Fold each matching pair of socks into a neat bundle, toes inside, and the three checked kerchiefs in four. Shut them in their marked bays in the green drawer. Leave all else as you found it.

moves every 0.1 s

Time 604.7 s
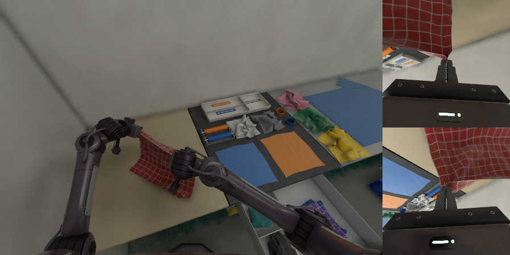C549 R501646335508584554407487534002e576619266 L439646378512574567406487531002e428623256 E500549

R515522519497500499500 L515522518
R515523518496500499500 L516522519499499500500
R515522518496500499500 L515521519
R515522519497500500500 L515521519499500500500
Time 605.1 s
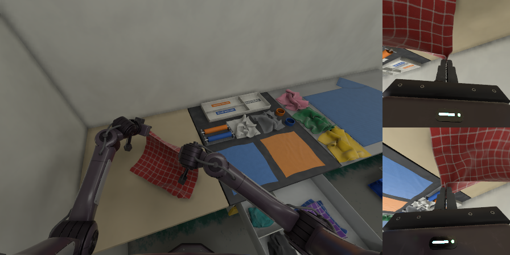C549 R507656344510587549407491535002e575619265 L445656387512575565406489531002e428621263 E500549

R514522519497500500500 L515522518499500500500
R514523519496501500500 L515522518
R513521517497501499500 L513520517500499500500
R509512510 L508511510
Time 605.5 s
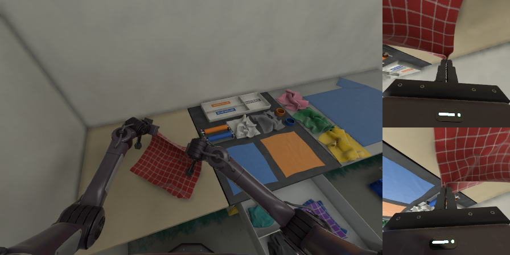C549 R513666352511589544407494536002e573619266 L451666395512576564405489530002e431617271 E500549

R503502502500500500500 L504502502500500500500
R501498498
hold
hold
